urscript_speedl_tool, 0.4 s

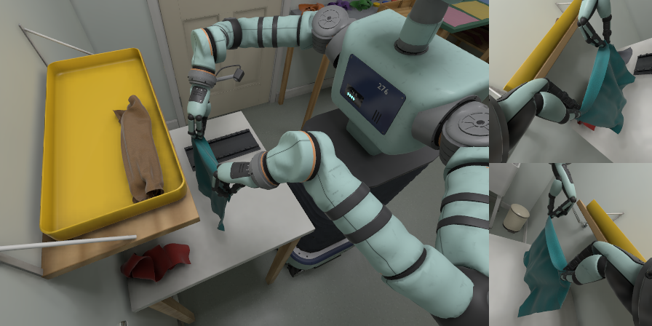R -95 449 418, -4 99 -17, -27 -17 -95, 0, tips 12 33 105, 14 44 106, 3 43 106. L -23 449 260, -17 99 2, 98 17 -14, 0, tips 12 -32 105, 18 -40 105, 3 -40 104. Base. Camera 709, 2 80 59, 100 -3 0

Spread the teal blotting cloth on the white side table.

speedl(in_tool([0.000, 0.000, 0.000, 0.00, 0.00, 0.00]), a=5) # right
rq_move(255) # right
set_thumb([0.000, 0.000, 0.000]) # right
set_index([0.000, 0.000, 0.000]) # right
set_middle([0.000, 0.000, 0.000]) # right
speedl(in_tool([0.000, 0.000, 0.000, 0.00, 0.00, 0.00]), a=5) # left
rq_move(255) # left
set_thumb([0.000, 0.000, 0.000]) # left
set_index([0.000, 0.000, 0.000]) # left
set_middle([0.000, 0.000, 0.000]) # left
set_base([0.000, 0.000, 0.000])
